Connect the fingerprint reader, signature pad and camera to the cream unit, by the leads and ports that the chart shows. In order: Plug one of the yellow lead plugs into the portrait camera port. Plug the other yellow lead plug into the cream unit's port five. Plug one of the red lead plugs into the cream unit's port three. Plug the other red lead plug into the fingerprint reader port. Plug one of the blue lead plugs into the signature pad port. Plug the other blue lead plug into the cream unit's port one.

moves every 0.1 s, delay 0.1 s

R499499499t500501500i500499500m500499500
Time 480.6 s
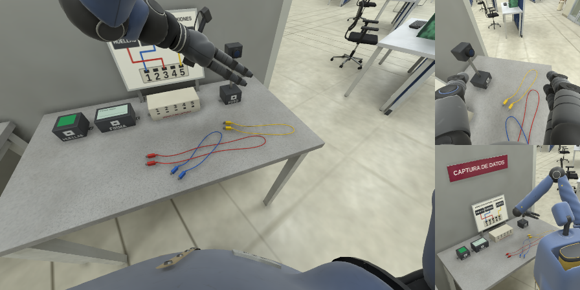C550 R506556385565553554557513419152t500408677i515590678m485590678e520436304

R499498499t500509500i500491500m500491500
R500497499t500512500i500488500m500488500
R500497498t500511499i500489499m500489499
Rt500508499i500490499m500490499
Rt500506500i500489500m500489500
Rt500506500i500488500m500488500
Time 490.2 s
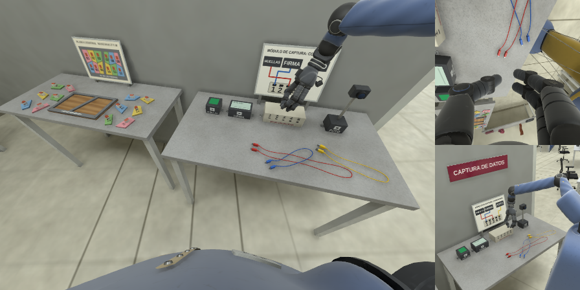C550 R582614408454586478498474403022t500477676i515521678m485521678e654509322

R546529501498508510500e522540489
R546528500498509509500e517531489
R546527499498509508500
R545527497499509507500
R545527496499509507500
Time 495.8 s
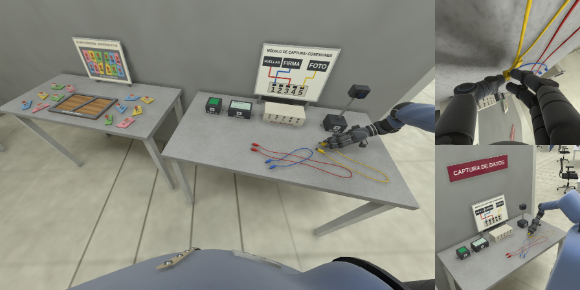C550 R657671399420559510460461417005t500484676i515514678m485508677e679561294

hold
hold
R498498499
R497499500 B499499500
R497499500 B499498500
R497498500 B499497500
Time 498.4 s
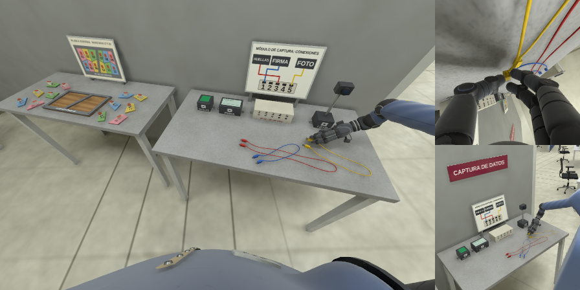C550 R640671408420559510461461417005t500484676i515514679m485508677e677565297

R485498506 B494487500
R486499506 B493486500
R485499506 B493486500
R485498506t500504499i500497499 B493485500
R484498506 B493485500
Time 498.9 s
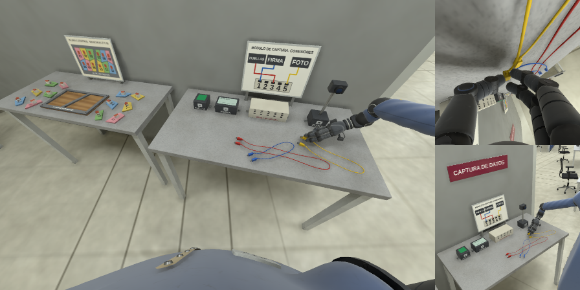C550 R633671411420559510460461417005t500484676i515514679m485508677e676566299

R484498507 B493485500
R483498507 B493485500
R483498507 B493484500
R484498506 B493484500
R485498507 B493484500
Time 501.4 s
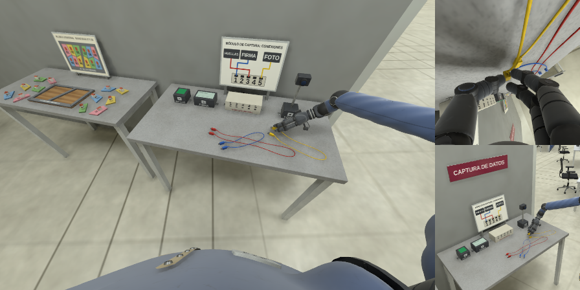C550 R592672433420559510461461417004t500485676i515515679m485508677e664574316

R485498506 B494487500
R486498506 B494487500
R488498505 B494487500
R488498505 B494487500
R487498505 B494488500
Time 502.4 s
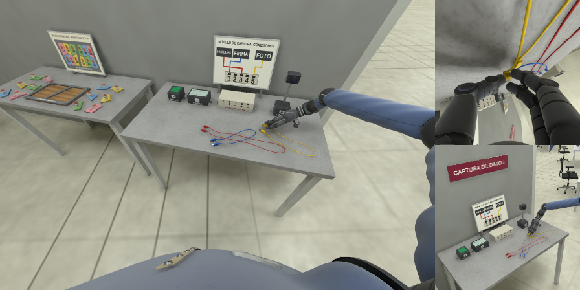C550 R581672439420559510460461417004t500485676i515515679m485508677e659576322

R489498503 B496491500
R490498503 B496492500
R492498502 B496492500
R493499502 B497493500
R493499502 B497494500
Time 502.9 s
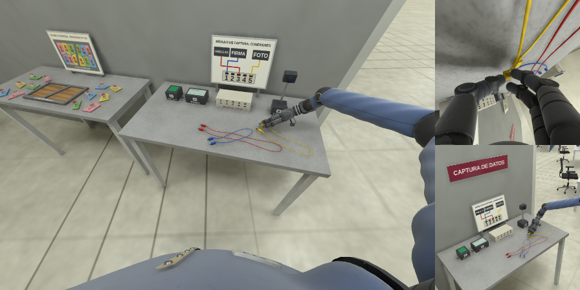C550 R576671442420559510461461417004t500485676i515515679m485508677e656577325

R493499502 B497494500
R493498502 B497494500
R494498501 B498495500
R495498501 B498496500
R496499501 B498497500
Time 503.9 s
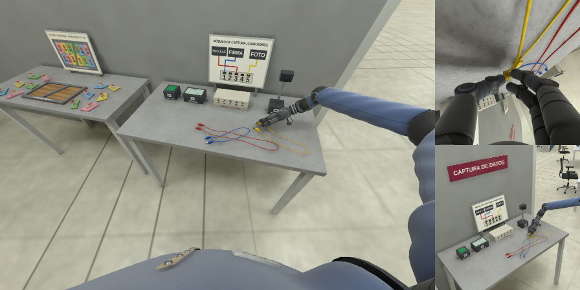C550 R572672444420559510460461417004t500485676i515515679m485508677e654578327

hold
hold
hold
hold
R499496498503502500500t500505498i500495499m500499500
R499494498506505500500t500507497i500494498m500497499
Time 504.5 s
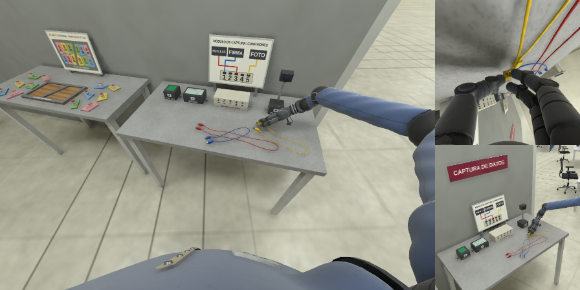C550 R572672444420559510460461417004t500485676i515515679m485508677e654578327

R499491497510508500500i500493498
R499489497513511499500t500507497i500492497
R500488497514512498500t500508497i500491497m500497499
R500487499515513497500t500509496i500490496m500497498
R500488500515513496500t500510495i500488496m500496498
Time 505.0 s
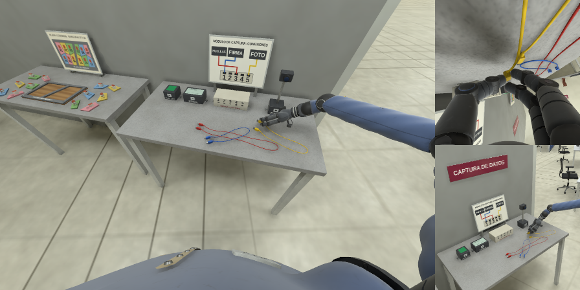C550 R572668444424557532447477418001t500486676i515515679m485505676e665582312

R500489500514513495500t500512495i500487495m500496498
R501490501513513494500t500513494i500486494m500496498
R502490502513513493500t500512494
R503492503513513492500t500513494i500484494m500496498
R503493503512513491500
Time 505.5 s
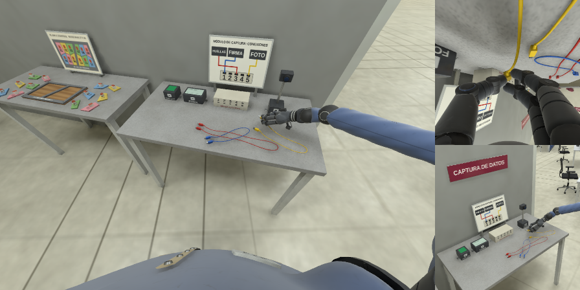C550 R573663446441553562429502430000t500488675i515515679m485501674e673585299

R503495504511513490500
R502496505510513489500
R502499505509513488500e495507505
R502500506508513488500
R502499506507513487500
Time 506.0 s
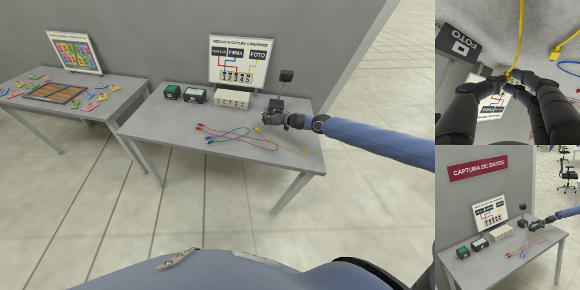C550 R577661449468548582418528451000t500488675i515515679m485501674e673588298

R502501506506513487500
R501501506505513486500
R502502506504514486500
R501502507503514486500
R501503507502514485500
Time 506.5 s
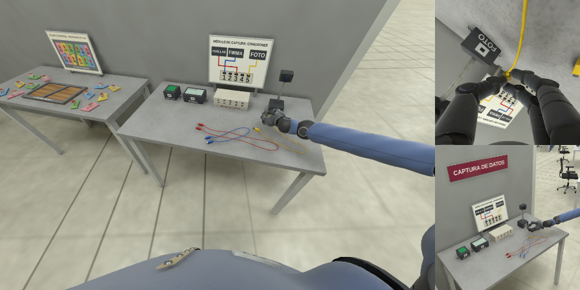C550 R579662452495544590418549471000t500488675i515515679m485501674e667593305

R500503507501514485500
R500503507501514485500
R500503508499514485500
R500503508498514486500
R500503508497514486500
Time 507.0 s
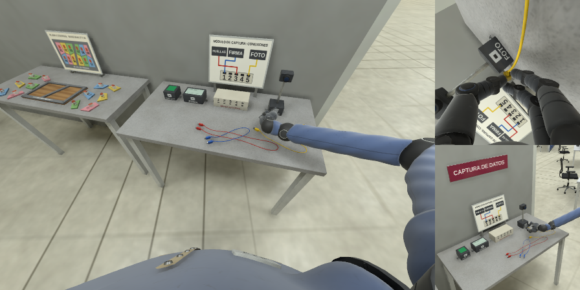C550 R582665456531539587430571492000t500488675i515515679m485501674e655597319

R500503507496514486500
R499503507495514486500
R499503508494514487500t500512495m500497499
R499503508493514488500
R500504507493513489500
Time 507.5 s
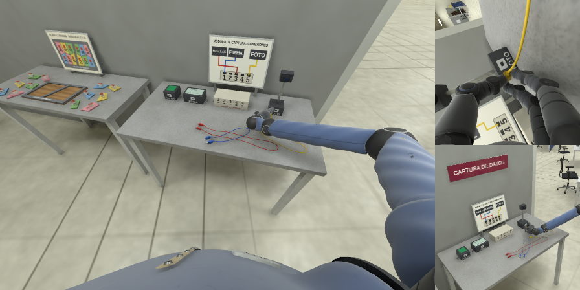C550 R584667460557535575447585501000t500488675i515515679m485501674e638601333

R499503505494510491500
R499501504496507494500
R499499502498504497500t500510496i500485495m500499500
Rt500505498i500489496m500502501
R499498499500501499500t500504498i500490496m500503501
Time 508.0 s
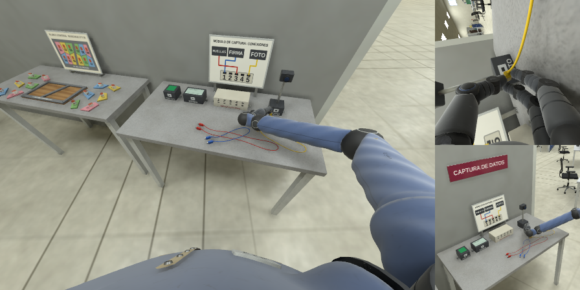C550 R585669462574532559460592500000t500488675i515515679m485501675e626608338

Rt500504498
Ri500491497
hold
hold
hold
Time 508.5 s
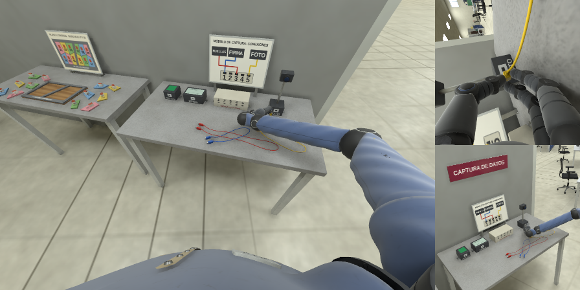C550 R585669462575532558461592500001t500486676i515515679m485504676e626608339

hold
R500498499
hold
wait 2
R506498501501500501500
R514498502502501502500
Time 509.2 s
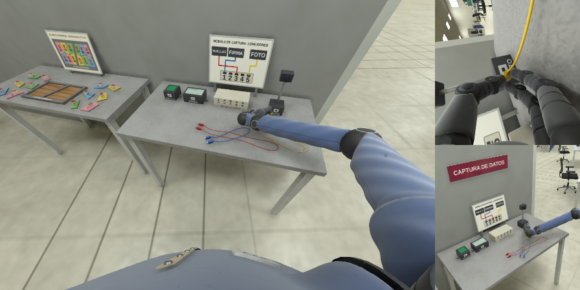C550 R585669463575532558461592500001t500486676i515515679m485504676e626608339

R522497504504502502500
R523497505505503502500
R519497505504502502500
R511498502503501501500
R505498500
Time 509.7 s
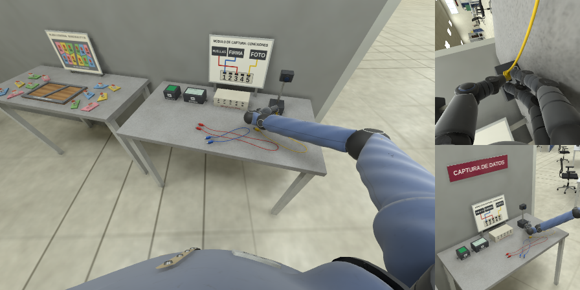C550 R596669465576531558457590508001t500486676i515515679m485504676e630606337

hold
hold
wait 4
R498500500
R497502502
R496503502499499501500
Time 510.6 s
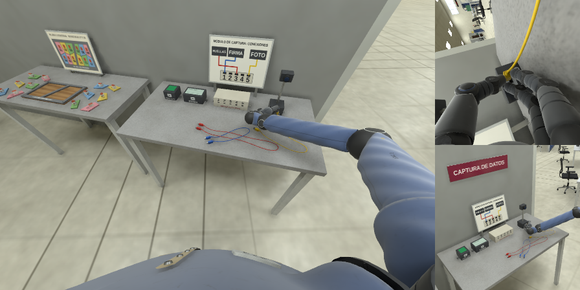C550 R597669466576530558457590508001t500486676i515515679m485504676e630605337

R497502502
R499501502
R500499503
R500498503
R500498504t500506498i500491497
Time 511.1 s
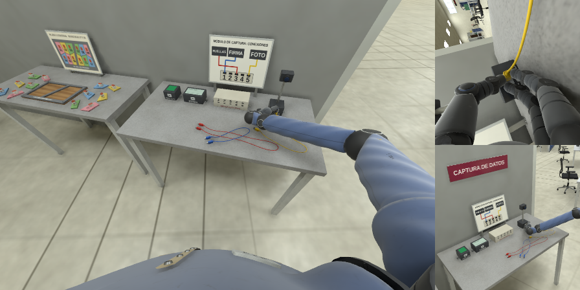C550 R596671467575532558456590507001t500486676i515515679m485504676e629607337

Rt500508497i500490496m500498499
Rt500509497i500488496m500497499
Rt500507497i500489496m500499499
Rt500508497i500488496m500498500
Rt500512495i500485494m500496498
Rt500518491i500480491m500491496
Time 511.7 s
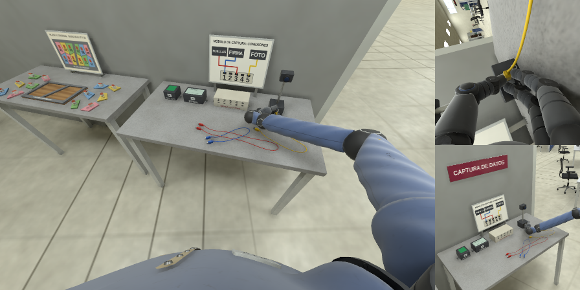C550 R596671468575532558456590507000t500487675i515515679m485503675e628607338

Rt500519490i500478490m500491495
R500500501499500500500t500519491
R500500502497500500500
R500501502496500501500
R501501503497499501500
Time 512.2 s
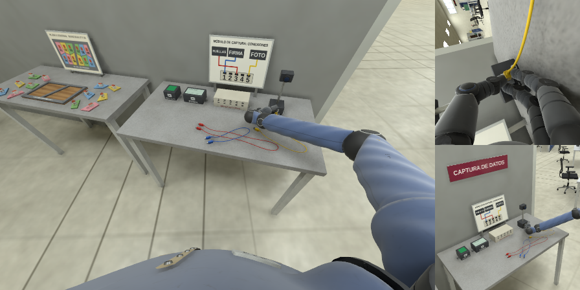C550 R597671469575533557456590506000t500488675i515515679m485499674e628608337

R502501505498499501500
R503501506
R503501507499500500500
R504500509
R504500509
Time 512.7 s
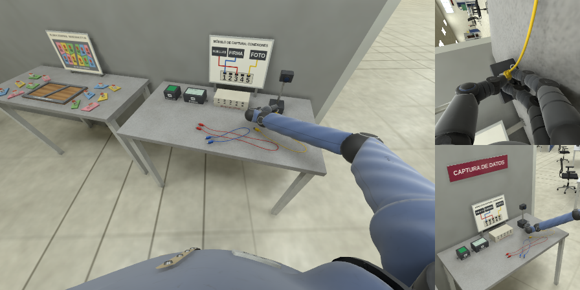C550 R597671471575536556455589503000t500489674i515516679m485499674e627611337

R505500511
hold
hold
R504499505t500517492i500478491m500494498
R503499501t500512495i500484494m500496499
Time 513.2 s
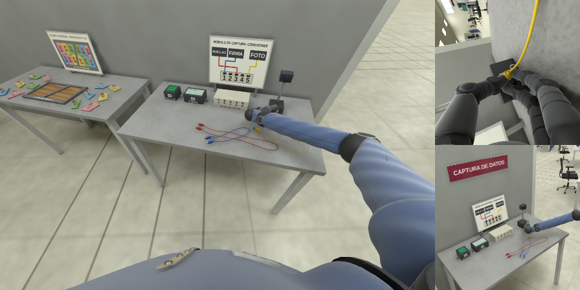C550 R597671472575536556455589503000t500489674i515516679m485499672e626611338

R502499499t500504498i500494498m500498499
R502499499t500499500i500501500m500501500
Rt500498500i500502500m500502500
R501498499t500497500i500503500m500503500
R499497495501500503500t500497500i500503499m500505500
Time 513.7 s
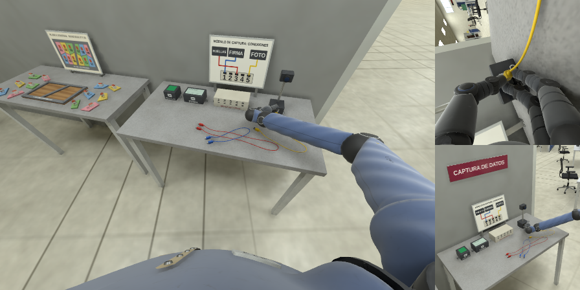C550 R597671470575536556455589503000t500487674i515518680m485500673e628611336

R498496492503501506500t500497500
R497496490503501507500m500507501
R497496490503501506500t500499502i500493499m500506505
R498498493502501504500i500493499m500505505
Rt500501502
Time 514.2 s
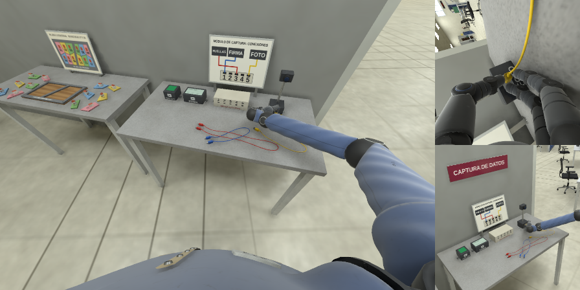C550 R597671466572541557447585506008t500483675i515520679m485508674e631614332

R499499499t500503501i500494500m500498501
Rt500504500m500496500
R499498499t500501500i500494500m500496500
Rt500500499i500493499m500495500
Ri500493499m500496500
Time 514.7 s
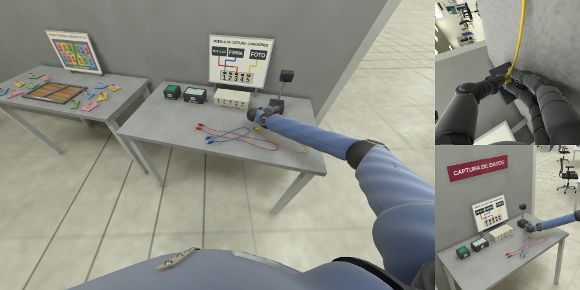C550 R597671466571541557446584507004t500485677i515513679m485508678e631614331

Ri500493499
Rt500501500i500493499m500498500
Ri500497499m500499500
Rt500506498i500494497m500497498
Rm500496498
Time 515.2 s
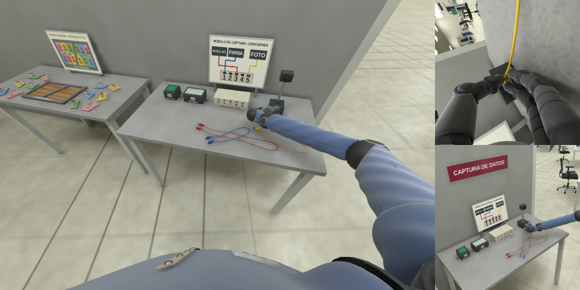C550 R596671466571541557446584507001t500483677i515509679m485503678e631614331

Rt500506498m500497499
hold
R500498502
R501498504
R502498506
R502499507
R503500507
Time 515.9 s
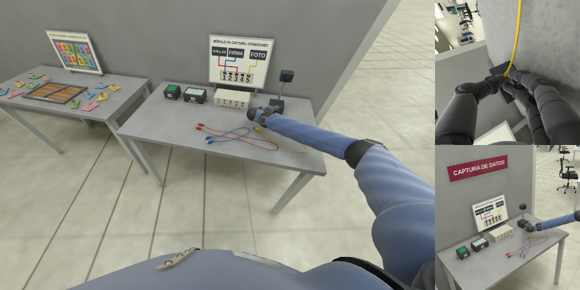C550 R597671467571541557446584507000t500485676i515508678m485501677e631614332

R503499507t500506498i500494498m500498499
R504499508
R504499508t500507497i500492497m500497498
R504498506
Rt500508497i500490497m500496498
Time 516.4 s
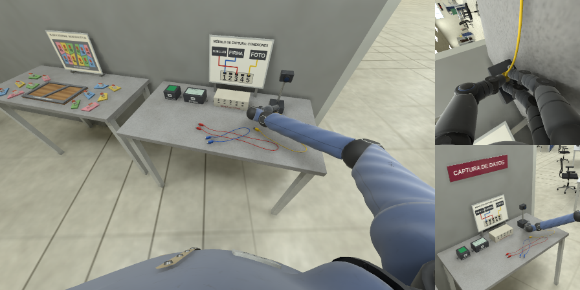C550 R597671469572541556446584507000t500486676i515509678m485500676e629615333

hold
Rt500509497i500489497m500495498
R504498504
R502498500t500511496i500488496m500494498
R500498497
R500498497t500505497i500494497m500502499
R500498497t500497499i500505499m500514501
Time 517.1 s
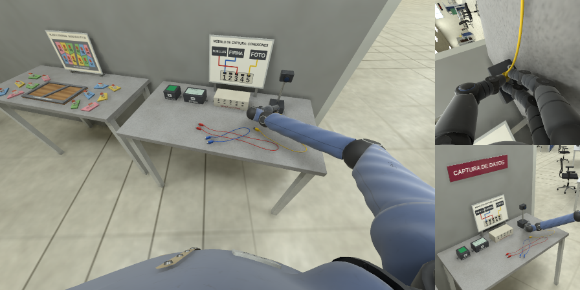C550 R597671468571541557446584507000t500486676i515509678m485499676e629615332

R500497497t500492500i500511499m500519501
R499497498t500491501i500512500m500519502
Ri500510500
R497497499i500504501
R493496498
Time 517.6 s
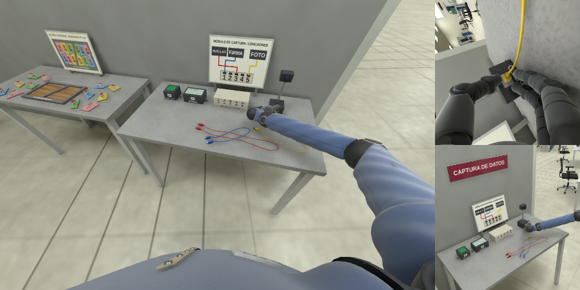C550 R597671468571541557446584507022t500477676i515522678m485520678e630614332

R488496497i500499500
R485496495
R486496493
R491496495
hold
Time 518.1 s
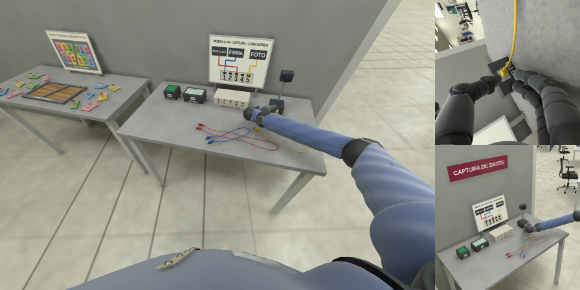C550 R591670466571541557446584507023t500477676i515522678m485521678e629614333

hold
R499498499501500501500
R498496498502497502500
R497494496503494504500
R496492493505491507500
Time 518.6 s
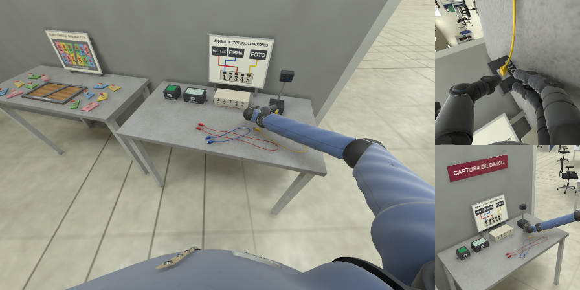C550 R590669465569541560444583507023t500477676i515522678m485521678e630614332

R495490491507488509500
R495490489507487510500t500501500
R494490489506486511500e530506468
R493491489506486512500e528512463
R493491489505486513500e527513462
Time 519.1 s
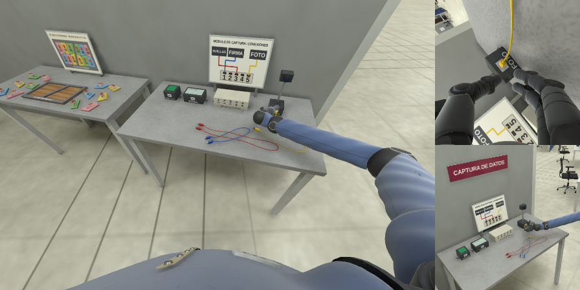C550 R587665462546544577429571502022t500477676i515522678m485521678e644613321

R493492488504485513500e525512462
R493493488503485513500
R493493488502485513500
R493494488501485514500
R492495488500485514500
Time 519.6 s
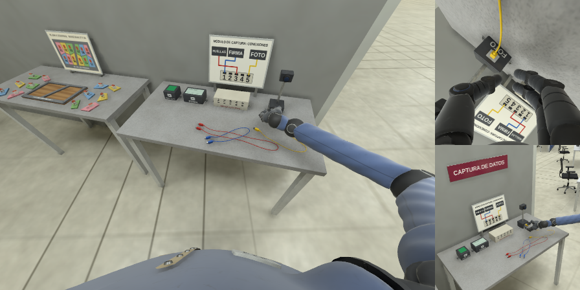C550 R583661457514547587416552486022t500478676i515522678m485521678e656618302

R492495488499485514500
R492495488497486513500
R492497488496485513500
R492498488495485513500
R492498488494485513500
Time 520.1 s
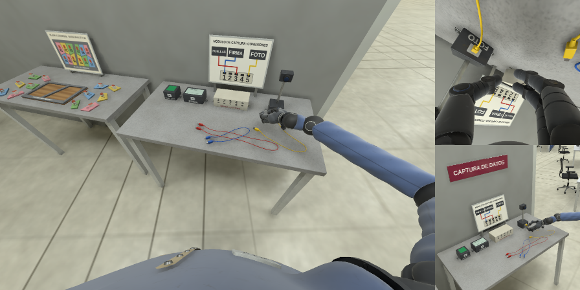C550 R578660451481549585413531462022t500478676i515522678m485521678e665615292

R492498488493485512500
R492499489492486512500
R493500489491486511500
R492501488490485510500
R492502489489485509500
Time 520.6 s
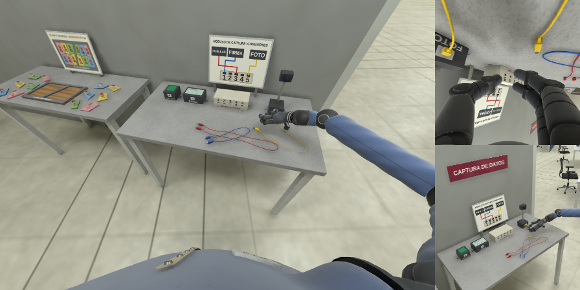C550 R573660445450552569421506439022t500478676i515522678m485521678e669610289

R492503490489486508500e495491517
R492506491488486507500
R492507491487486507500
R492508492487485506500
R493509493487485504500
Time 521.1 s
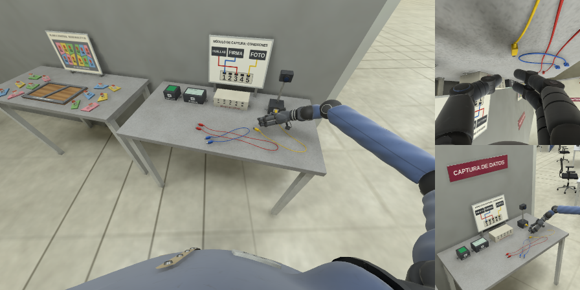C550 R568663439428555543440482422022t500478676i515522678m485521678e666606297

R495511496486486502500
R496511497486487501500
R497509498489489501500
R498506499492492500500
hold
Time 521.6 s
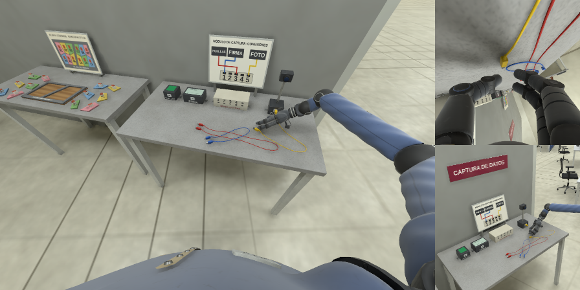C550 R567670437419557514459462417022t500478676i515522678m485521678e656602315

hold
hold
hold
hold
hold
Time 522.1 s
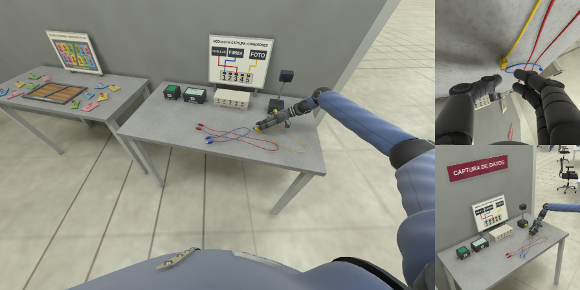C550 R567670437419558511461461417022t500478676i515522678m485521678e653600319

hold
R499506496
R499513494500499499500
R499516495
R499514498t500504500i500496500m500496500
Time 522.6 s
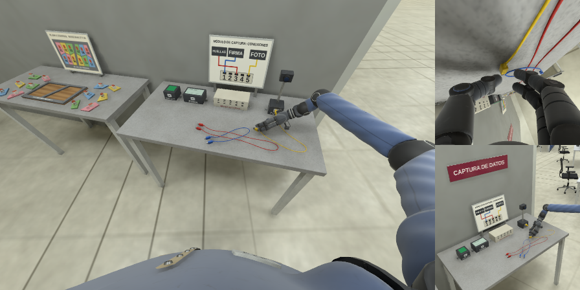C550 R567674436420559510461461417022t500478676i515522678m485521678e653601319

R499509498i500495500m500495500
R499503499t500504500m500495500
R499501498t500504501i500495500m500495500
R499502498t500503501i500495500m500495500
R499502498t500504501i500495500m500495500
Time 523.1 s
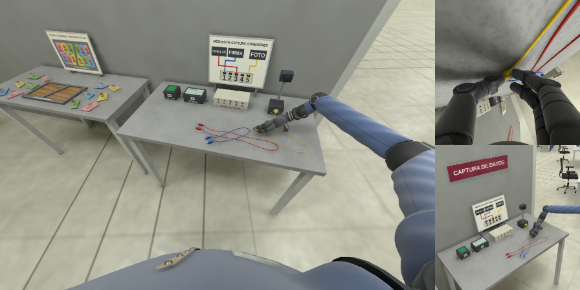C550 R567678436420559510461461416009t500484676i515516678m485515678e652603319

R498503498t500498500i500500499m500495500
R498503498i500500499m500495500
Rm500495500
R499501498t500502500i500495499m500499499
Rt500505499i500493498m500498498
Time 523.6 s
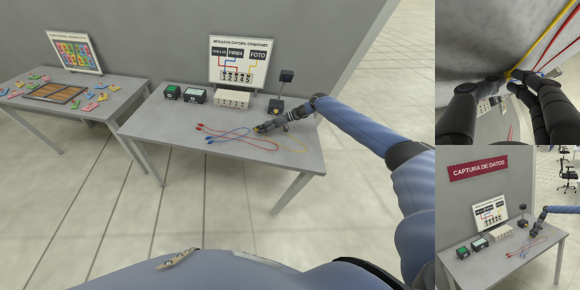C550 R567678436420559510461461416004t500486675i515517678m485508678e652603319

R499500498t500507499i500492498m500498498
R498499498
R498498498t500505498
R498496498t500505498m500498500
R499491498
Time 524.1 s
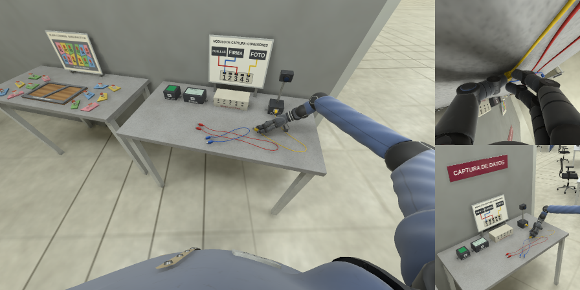C550 R567678436420559510461461417000t500489675i515516678m485506676e651603319

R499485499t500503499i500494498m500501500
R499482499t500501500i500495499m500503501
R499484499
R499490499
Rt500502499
